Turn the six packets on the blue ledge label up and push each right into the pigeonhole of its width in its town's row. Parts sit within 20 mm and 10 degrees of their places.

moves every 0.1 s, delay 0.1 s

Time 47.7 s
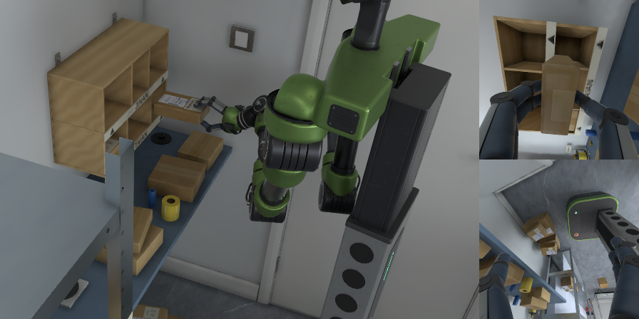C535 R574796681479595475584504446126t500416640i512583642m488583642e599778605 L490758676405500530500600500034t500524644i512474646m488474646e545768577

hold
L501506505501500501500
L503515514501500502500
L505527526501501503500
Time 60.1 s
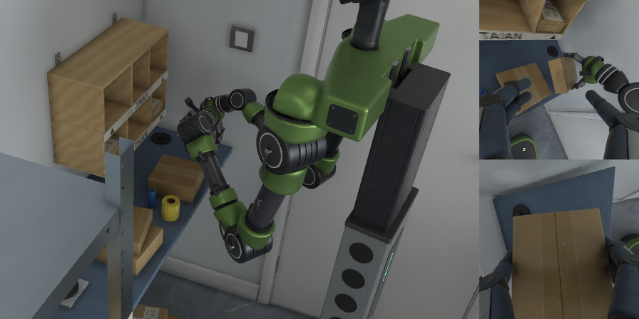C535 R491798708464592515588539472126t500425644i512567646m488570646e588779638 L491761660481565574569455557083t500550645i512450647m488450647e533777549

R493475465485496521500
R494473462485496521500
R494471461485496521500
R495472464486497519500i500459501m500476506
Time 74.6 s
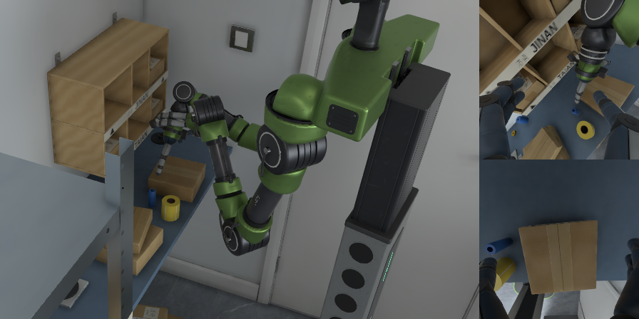C535 R467805672487599506521497598126t500402630i512598631m488599631e554765649 L475754639438555556578547541107t500562646i512439647m488439647e531776551

R501499499 L502509486506504489500
L502505492
L501502496502501497500
hold
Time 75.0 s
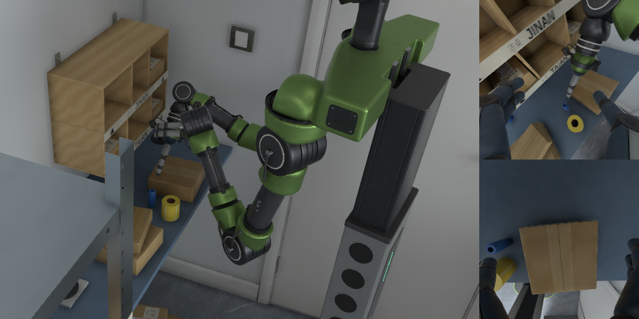C535 R467805672487599506521497598126t500402630i512598631m488599631e554765649 L475757636445558561584537541107t500562646i512439647m488439647e532777547

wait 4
R501500500
L501500500
hold
hold
hold
R501504500t500503503i500495503m500495503 L501501497501500498500
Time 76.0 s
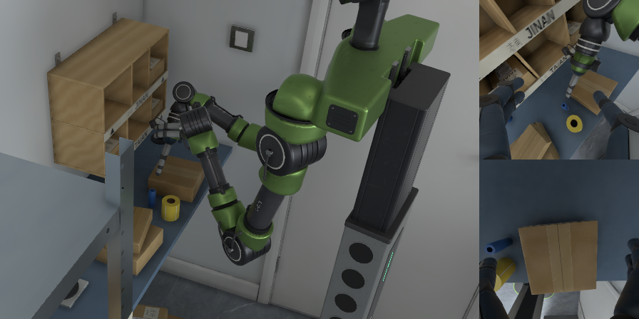C535 R467805672487599506521497598126t500402630i512598631m488599631e554765649 L475757636445558561584536541107t500562646i512439647m488439647e532777547

R501510500i500497502m500498502 L501503495502501496500
R500519501t500512508i500492506m500492506 L500506492504503492500
R499526501t500500499i500498501m500498501 L500508489505504488500
R499529501500501500500t500508504i500491505m500491505 L499511486507506483500
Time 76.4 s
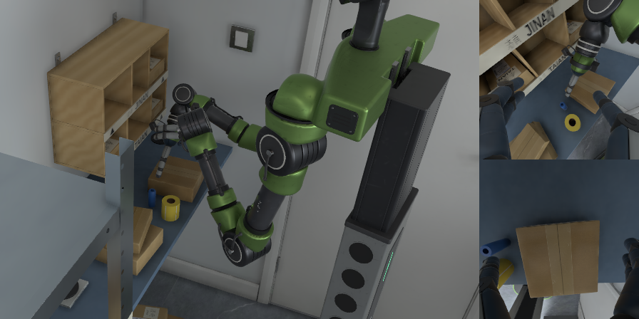C535 R466809673487599506521497598126t500409635i512593635m488594634e554765649 L475758635450559563586531540107t500562646i512439647m488439647e532778545

R499528501t500496497i500501498m500500499 L498512485508506480500
R499522501 L497511485508506480500
R499515501501500500500 L497508487508506482500
R500508500 L498506490506505486500
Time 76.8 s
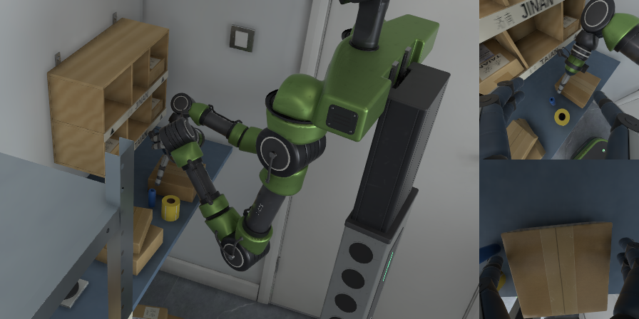C535 R466818673488599506522497597126t500406633i512592634m488592635e554765649 L474762630467563571593508536107t500562646i512439647m488439647e530778542

L499504493504503490500
L500502496502502494500
hold
hold
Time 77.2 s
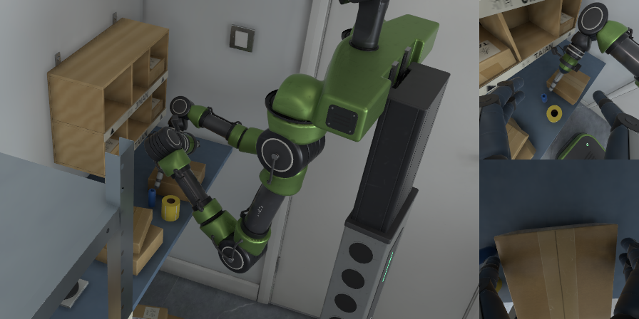C535 R466819673488599506522496597126t500405633i512592634m488593634e554765649 L474764628477563574595496532107t500562646i512439647m488439647e529778541

hold
hold
Rt500508506i500492507m500492506
Rt500511508i500488509m500488508
Rt500511508i500487509
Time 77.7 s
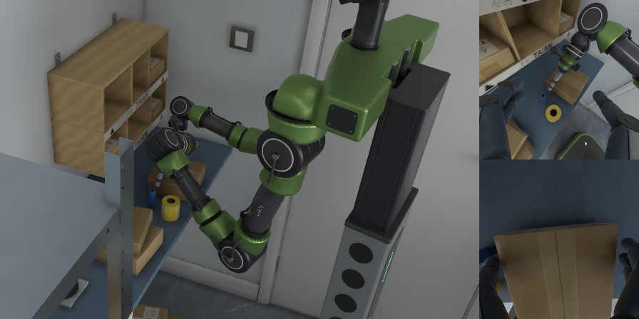C535 R466819673488599506522496597126t500408635i512590637m488590637e554765649 L474764628478563575595495532107t500562646i512439647m488439647e529778541

Rt500503502i500493504
Rt500508504i500494502m500496502
Ri500495502
Rt500509505
hold
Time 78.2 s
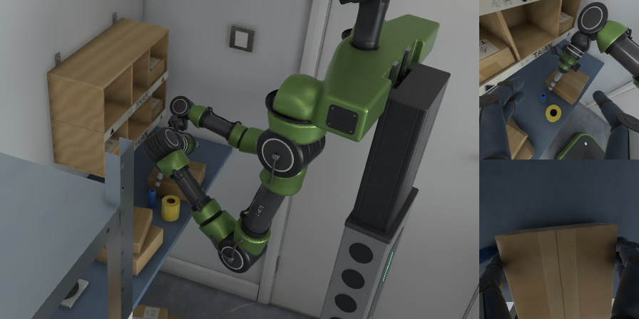C535 R466819673488599506522497597126t500409636i512586639m488587638e554765649 L474764628478563575595495532107t500562646i512439647m488439647e529778541

hold
R501500500t500504502i500497501m500498501
R501499500t500499500i500499500m500499500
Rt500498499i500501499m500501499
R501499499t500498498i500503498m500503498
Rt500498498i500504498m500504498
R501498498i500503498m500503498
Rt500500499i500503498
Rt500501501
